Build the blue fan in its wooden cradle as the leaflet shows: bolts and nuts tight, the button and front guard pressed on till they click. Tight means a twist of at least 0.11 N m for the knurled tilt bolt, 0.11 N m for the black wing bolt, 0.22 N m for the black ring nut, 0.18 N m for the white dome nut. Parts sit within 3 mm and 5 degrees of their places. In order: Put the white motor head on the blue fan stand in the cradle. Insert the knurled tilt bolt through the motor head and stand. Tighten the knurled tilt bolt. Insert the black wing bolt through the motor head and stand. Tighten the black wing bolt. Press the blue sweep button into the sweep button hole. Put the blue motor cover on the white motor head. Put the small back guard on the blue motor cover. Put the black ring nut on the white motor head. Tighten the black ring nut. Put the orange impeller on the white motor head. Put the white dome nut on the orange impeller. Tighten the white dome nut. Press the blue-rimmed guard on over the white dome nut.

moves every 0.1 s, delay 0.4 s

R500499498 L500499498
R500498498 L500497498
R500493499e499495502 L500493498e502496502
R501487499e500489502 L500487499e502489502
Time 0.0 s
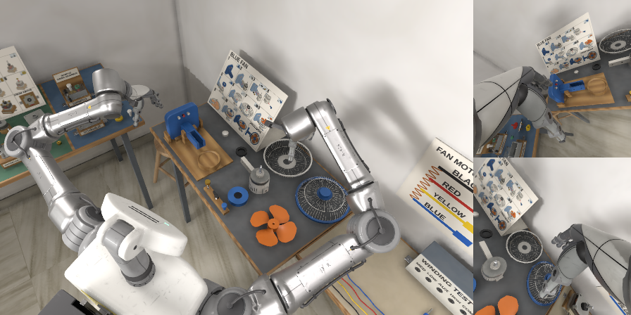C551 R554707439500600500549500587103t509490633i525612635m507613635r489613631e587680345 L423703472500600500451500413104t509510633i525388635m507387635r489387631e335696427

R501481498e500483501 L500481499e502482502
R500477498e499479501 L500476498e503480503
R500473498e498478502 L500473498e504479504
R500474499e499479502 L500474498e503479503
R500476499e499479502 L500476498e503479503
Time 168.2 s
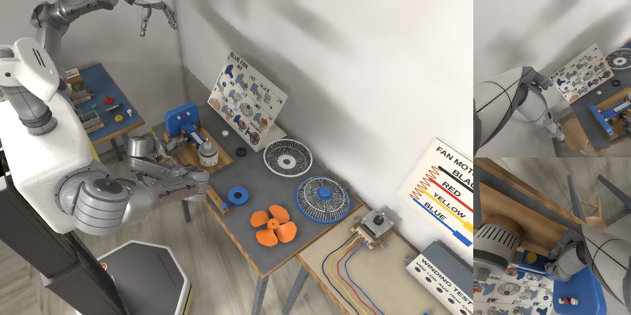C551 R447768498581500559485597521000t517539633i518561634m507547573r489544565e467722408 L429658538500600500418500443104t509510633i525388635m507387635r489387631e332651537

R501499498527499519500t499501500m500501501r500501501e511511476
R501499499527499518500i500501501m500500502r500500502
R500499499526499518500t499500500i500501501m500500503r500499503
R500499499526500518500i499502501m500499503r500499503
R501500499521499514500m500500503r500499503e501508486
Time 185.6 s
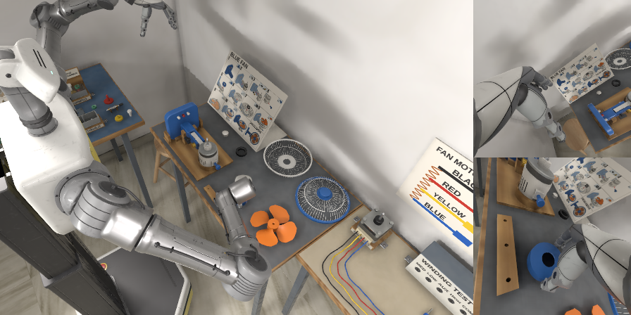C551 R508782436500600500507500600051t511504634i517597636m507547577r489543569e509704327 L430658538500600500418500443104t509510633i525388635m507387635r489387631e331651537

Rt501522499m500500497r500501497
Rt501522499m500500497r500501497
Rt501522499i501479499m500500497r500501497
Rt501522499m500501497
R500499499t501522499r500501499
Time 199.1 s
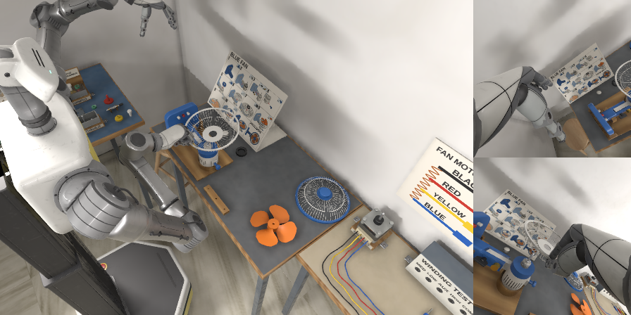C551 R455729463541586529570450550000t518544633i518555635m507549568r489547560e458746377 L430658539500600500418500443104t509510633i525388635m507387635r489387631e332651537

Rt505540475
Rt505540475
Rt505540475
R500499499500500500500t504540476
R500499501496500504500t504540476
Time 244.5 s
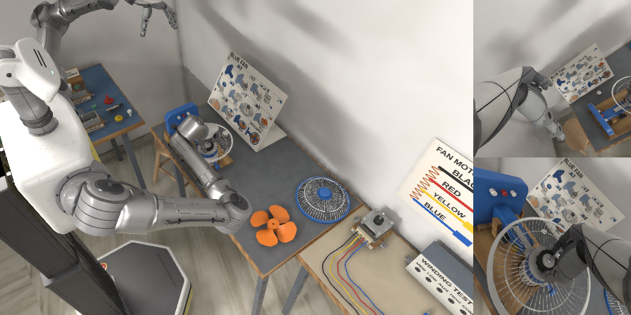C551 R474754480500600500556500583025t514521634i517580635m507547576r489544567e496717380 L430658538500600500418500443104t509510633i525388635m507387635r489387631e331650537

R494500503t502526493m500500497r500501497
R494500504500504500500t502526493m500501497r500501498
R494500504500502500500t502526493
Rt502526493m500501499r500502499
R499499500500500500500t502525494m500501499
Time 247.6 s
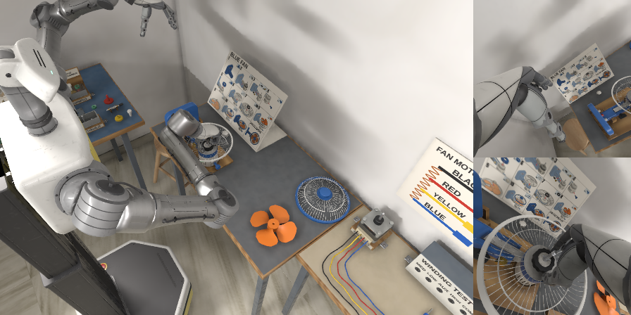C551 R476754479501600498584500554036t513514634i516585635m507548572r489545565e489722386 L430658538500600500418500443104t509510633i525388635m507387635r489387631e332651537

R493499505501487501500r500500501
R493499505501479500500
R496499502501476500500
R499499499500475500500
R500499499500475500500e520484486
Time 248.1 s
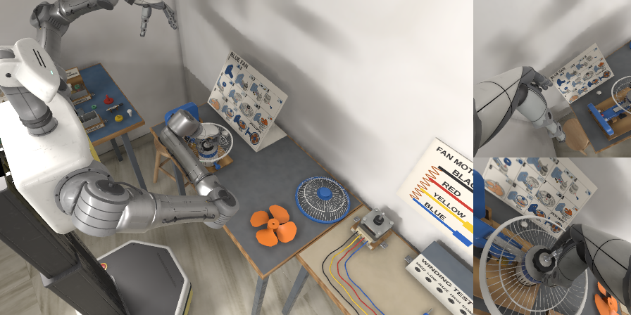C551 R474754480500600499580501560036t513514634i516588635m507547580r489543571e490721385 L430658538500600500418500443104t509510633i525388635m507387635r489387631e332651537

R500499499501482501500
R499498499501491501500
hold
Rt500499500
Rt501502500i500496500
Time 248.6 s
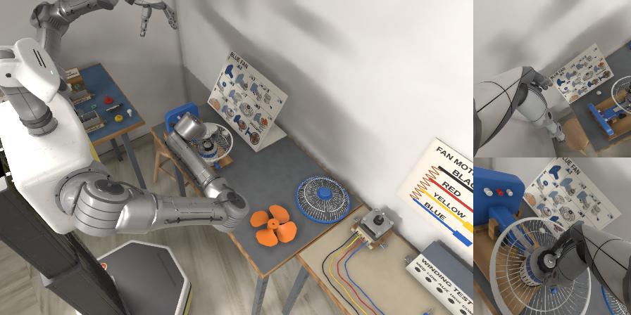C551 R473754481501600499550500587036t513514634i516588635m507547580r489543571e498715379 L430658538500600500418500443104t509510633i525388635m507387635r489387631e332651537

R500499498t501505500i500492500
Rt502509500i500490500
Rt502509500i500501500
Rt500500501i500500501
Rt500507499i501489499m500500498r500500499
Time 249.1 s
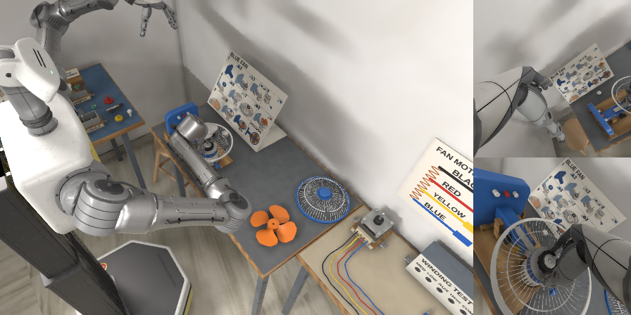C551 R473754481500600500548500588033t513516634i516585635m507547581r489543571e499715378 L430658538500600500418500443104t509510633i525388635m507387635r489387631e331651537

Rt500516497i502477496m500500496r500500497
Rt501524494i503472493
R499499499500504500500t501523494m500500496r500500497
R499499498500511500500t502527493i503471492m500500497r500500497
R499499498500516500500t502527493m500500497r500500497
R498499499500517500500t502527494m500500497r500500497
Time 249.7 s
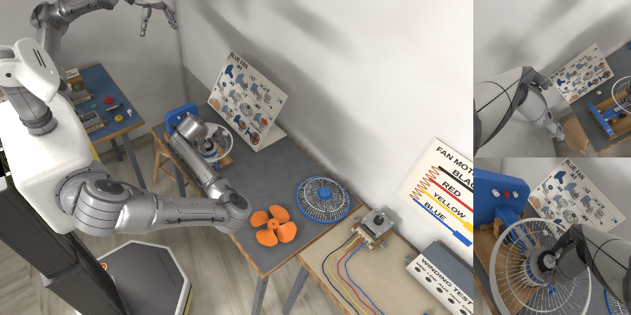C551 R473754481500600500548500588027t514520634i516582635m507547577r489543569e499715378 L430658538500600500418500443104t509510633i525388635m507387635r489387631e332651537

R498499499500513500500t502527493m500500497r500501497
R497499500500507500500t502527493i503474493m500500497r500501497
Rt502527493m500500497r500501497
Rt502527493m500500497r500501498
Rt502526494i503475494m500501498
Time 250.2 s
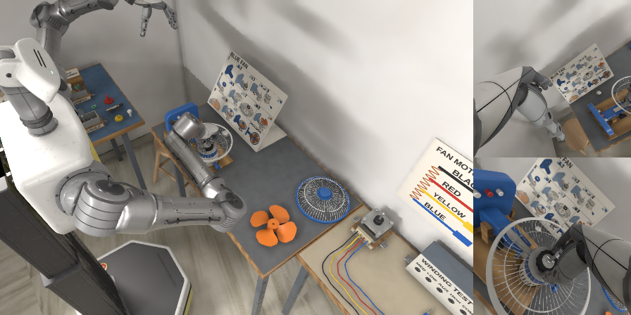C551 R474753481500600500566500575026t514520634i516579635m507547572r489544564e494719382 L430658538500600500418500443104t509510633i525388635m507387635r489387631e331651537

Rt500513498i501488498m500501500
Rt500499500i500499500m500500502r500499501
R498498500i500501500
hold
R498492499t500500499i501500500
R499482498t500499500i501500500e504492506
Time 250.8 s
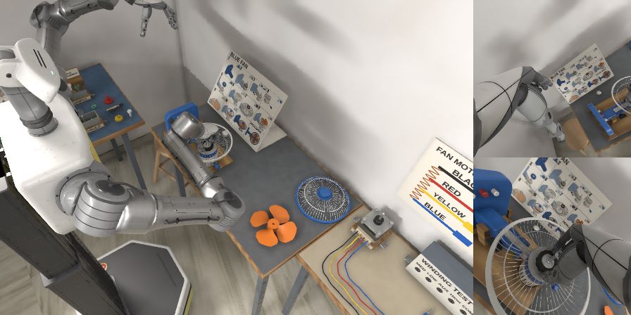C551 R474753481500600499567500574028t513520634i516580635m507548569r489545561e493719382 L430658538500600500418500443104t509510633i525388635m507387635r489387631e331651537

R501468496t499495500i500504500m500500501r500500501e509485508
R505456493t500499500i500501500m500499505r500499505e512481507
R515461482500495500500t500501500m500500506r500499506
R529478465500487500500i500499500m500500507r500499506
R539494453500480500500t500502500r500500504
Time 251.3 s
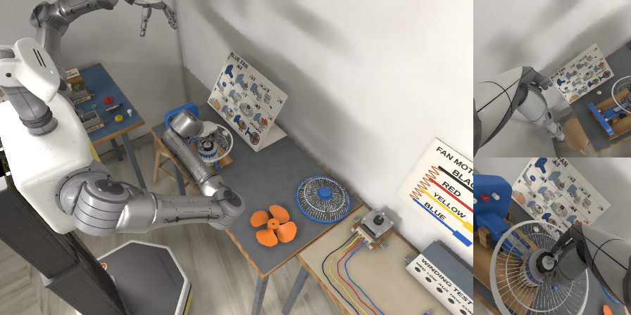C551 R473749481500600500567500574031t513517634i517582635m507547571r489544562e495716384 L429658538500600500418500443104t509510633i525388635m507387635r489387631e331651537

R543502448500475500500m500500503r500500503e531481423
R543506449499473500500
R542508450500474501500
R541511451500477501500
R541513451500482501500
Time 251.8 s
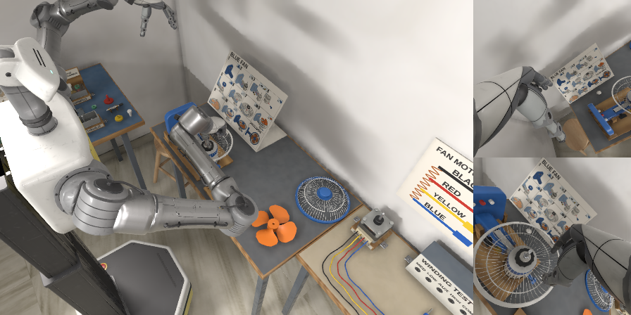C551 R486737467501600500551500586031t513517634i517584635m507547579r489543570e508708361 L430658538500600500418500443104t509510633i525388635m507387635r489387631e332651537

R541515451500484500500
R541518451500483500500
R541521452500480501500
R540523453500478501500
R540523454500477500500
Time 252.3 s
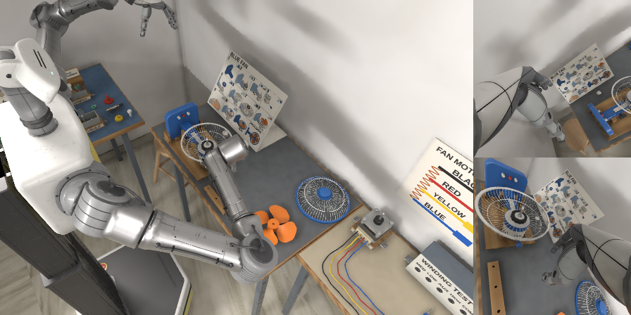C551 R507742442501600499513501599031t513518634i517584635m507547580r489543571e513695326 L429658538500600500418500443104t509510633i525388635m507387635r489387631e331651537

R539524454500477500500
R535522458500480501500
R529519464500484501500
R521514473499490500500
R514509483499494500500
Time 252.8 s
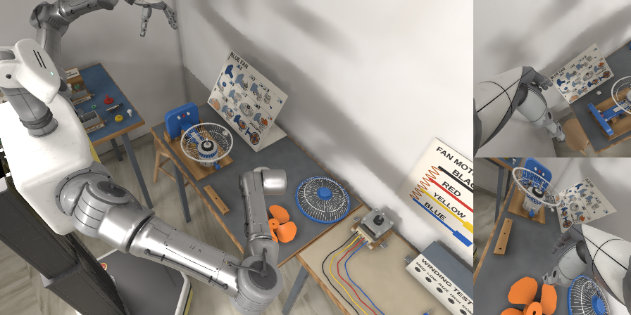C551 R528754418501600500475501597031t513518634i517584635m507547580r489543571e513680312 L430658538500600500418500443104t509510633i525388635m507387635r489387631e331651537

R506505491
hold
hold
hold
hold
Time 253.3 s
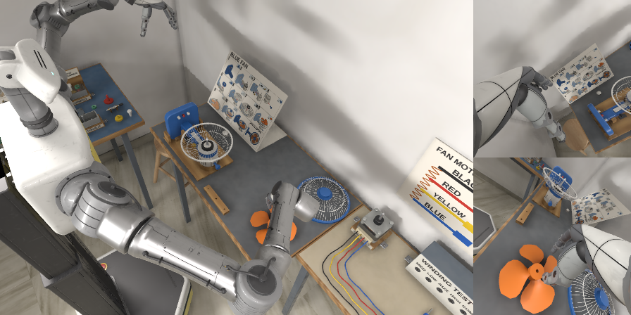C551 R540762404500600501455500590031t513518634i517584635m507547580r489543571e512682311 L430658538500600500418500443104t509510633i525388635m507387635r489387631e331651537

hold
R499500500
hold
R499500500
R499499500
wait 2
